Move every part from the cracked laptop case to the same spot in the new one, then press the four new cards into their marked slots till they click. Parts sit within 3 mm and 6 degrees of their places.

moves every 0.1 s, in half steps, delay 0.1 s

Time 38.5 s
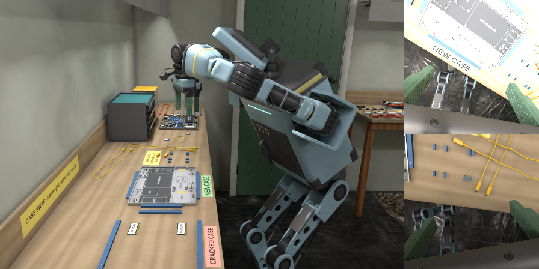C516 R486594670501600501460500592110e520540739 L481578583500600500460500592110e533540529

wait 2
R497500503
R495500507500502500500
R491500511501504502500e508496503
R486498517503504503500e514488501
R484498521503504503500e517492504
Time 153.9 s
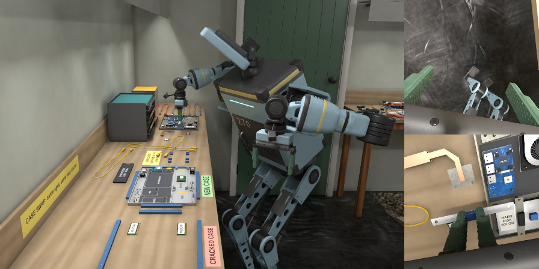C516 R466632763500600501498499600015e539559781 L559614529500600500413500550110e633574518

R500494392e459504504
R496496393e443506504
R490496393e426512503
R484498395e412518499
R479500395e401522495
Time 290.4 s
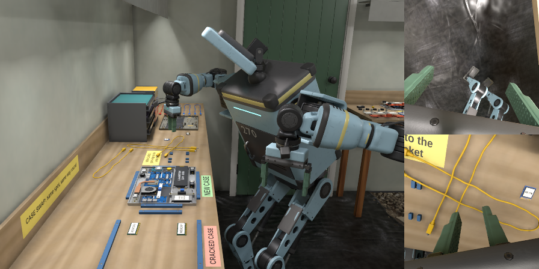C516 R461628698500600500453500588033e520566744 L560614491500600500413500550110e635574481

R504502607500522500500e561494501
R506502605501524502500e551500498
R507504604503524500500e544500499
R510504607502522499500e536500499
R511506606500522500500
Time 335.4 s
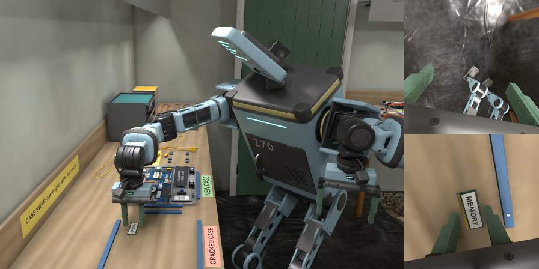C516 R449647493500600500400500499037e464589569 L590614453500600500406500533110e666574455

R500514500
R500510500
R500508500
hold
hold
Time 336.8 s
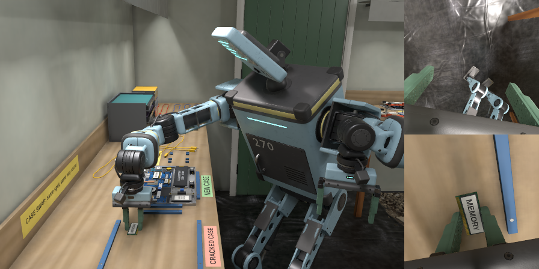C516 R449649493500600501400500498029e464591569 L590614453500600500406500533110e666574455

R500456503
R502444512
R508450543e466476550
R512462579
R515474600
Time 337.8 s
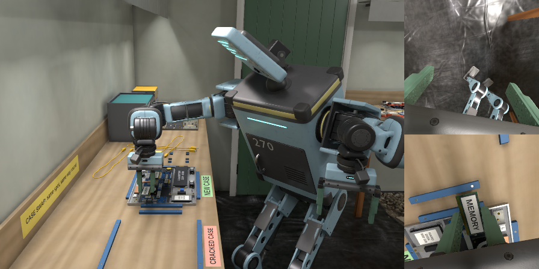C516 R455633528499600500400499498029e450586602 L590614453500600500406500533110e666574455

R518496611
R518498611
R518500608
R518502608
R518506608502498499500
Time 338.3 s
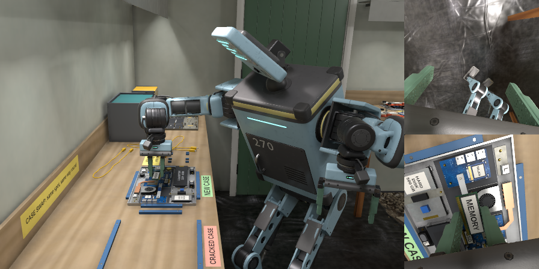C516 R459632558500600500400500498029e450584631 L590614453500600500406500533110e666574455

R517508606
R516510605
R515512600
R513520583
R511526559
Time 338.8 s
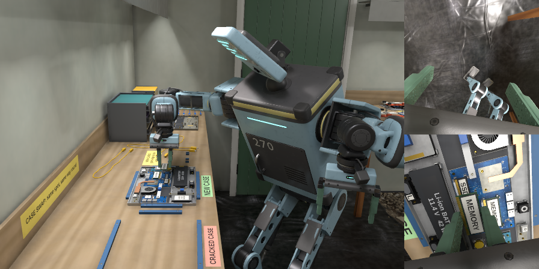C516 R464634586500600500400500497029e461580661 L590614453500600500406500533110e666574455

R504526533
R501522510
R498512501
R500504500
hold
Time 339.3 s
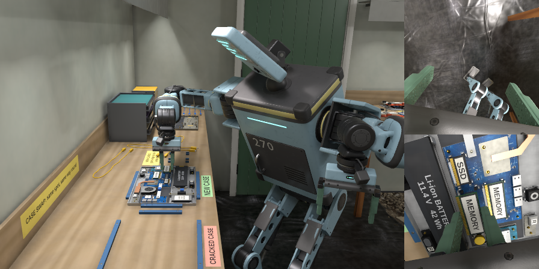C516 R465640592501600500400501497029e467578669 L590614453500600500406500533110e666574455

hold
R497512500
R496524501500498500500
R497524500
R499518498
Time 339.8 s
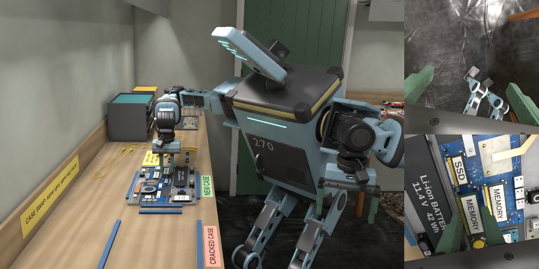C516 R464643592501600501400501496029e467579669 L590614453500600500406500533110e666574455

R500516500498500501500
R500514500
R500508500
hold
hold
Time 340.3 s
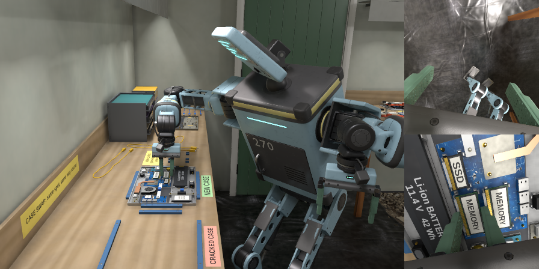C516 R464646592500600500400500496029e467580669 L590614453500600500406500533110e666574455

R500502500500500500510
R500502500500500500504
R500496500
R494488500500500500500
R497484500
R498486501
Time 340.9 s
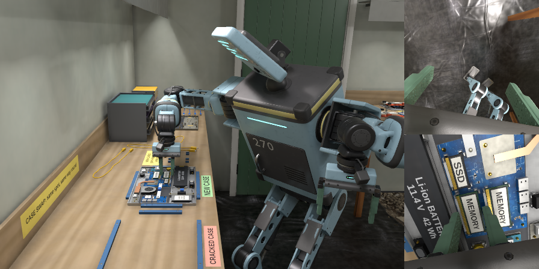C516 R464645592500600500400500496033e467580669 L590614453500600500406500533110e666574455

R498490501501502502500
hold
R499500498500500500500
hold
R500500500500500500467
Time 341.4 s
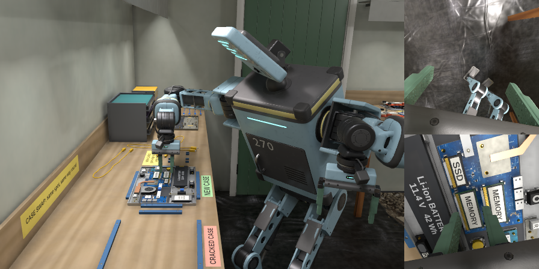C516 R464643592500600500400500497033e467579669 L590614453500600500406500533110e666574455

hold
hold
hold
hold
hold
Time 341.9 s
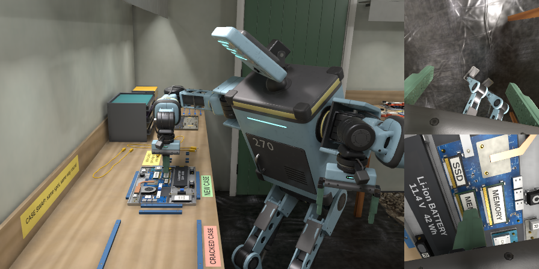C516 R464643592500600500400500497000e467579669 L590614453500600500406500533110e666574455

R500504500
R500510500
R500514500
R500514500
R500510500
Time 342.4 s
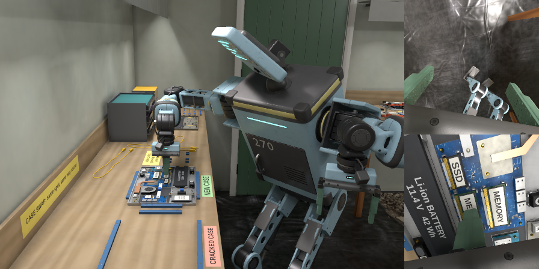C516 R464645592500600500400500497000e467580669 L590614453500600500406500533110e666574455

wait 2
R500508500
R500514500
R500518500
R500524500
R500528500
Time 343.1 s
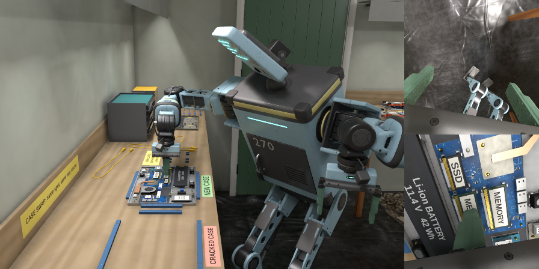C516 R464646592499600500400499497000e467580668 L591614453500600500406500533110e666574455

R500530500
R500532500
hold
hold
R500536500
R500542500
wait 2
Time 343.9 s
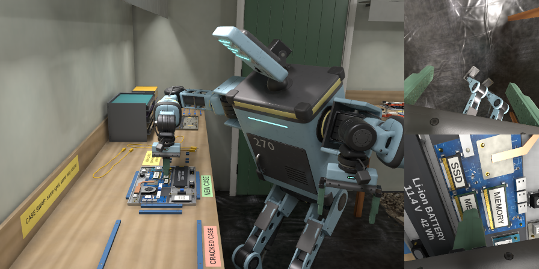C516 R464646592499600500400499497000e467580668 L591614453500600500406500533110e666574455

hold
R500530500
R500520500
R500506500
R500492500
R502478499
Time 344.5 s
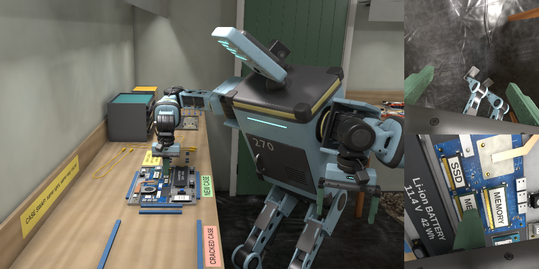C516 R464646592500600501400500497000e466580668 L590614453500600500406500533110e666574455

R502464499
R508446494
R514430483
R524420469e474490470
R534418460502500499540
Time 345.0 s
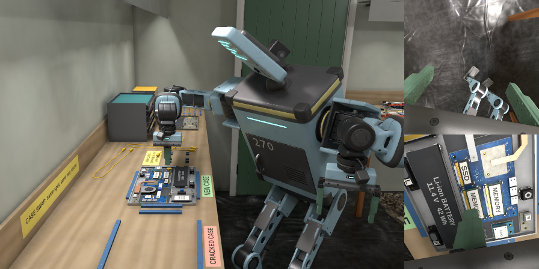C516 R466632590500600500400500497000e466578667 L590614453500600500406500533110e666574455

R538416455500500500540
R536422459499500498540
R530434464500500497540
R523450472502500499540
R517476480500500500540
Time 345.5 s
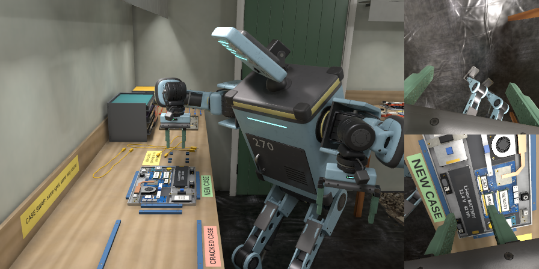C516 R475611579500600501400500497055e456575653 L590614453500600500406500533110e666574455

R509498489500500500540
R505506496500500500533
hold
hold
hold
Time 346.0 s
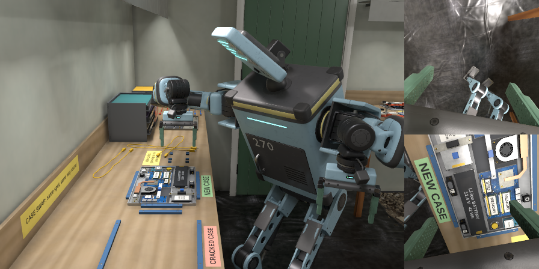C516 R477610577500600500400500497110e454575648 L590614453500600500406500534110e666574455

hold
hold
hold
hold
hold
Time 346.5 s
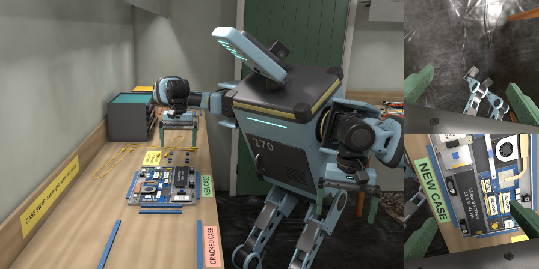C516 R477610577500600500400500497110e454575648 L590614453500600500406500533110e666574455

hold
hold
hold
hold
hold
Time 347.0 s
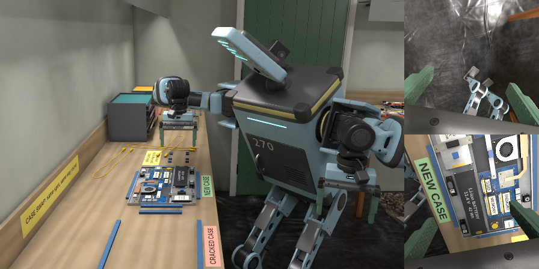C516 R477610577500600500400500497110e454575648 L590614453500600500406500533110e666574455

done
